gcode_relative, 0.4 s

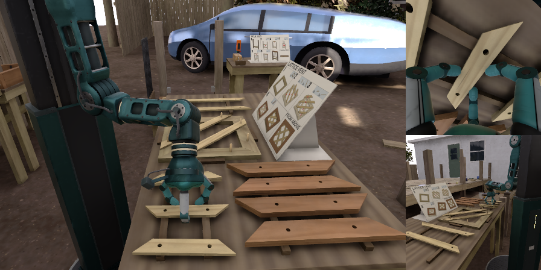R 408 50 864, 0 0 -100, -70 71 0, 49, tips 0 -34 140, 28 16 140, -28 16 140. Base. Camera 785 -269 1321, -63 64 -45, 72 70 -1

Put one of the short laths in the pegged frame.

G91 G1 X0.1 Y-1.0 Z-2.9 A0.0 B0.0 C0.0 S32.8
M100 (thumb) 0.0 2.5 1.0
M100 (index) -3.9 -2.1 -1.0
M100 (middle) 3.9 -2.1 -1.0
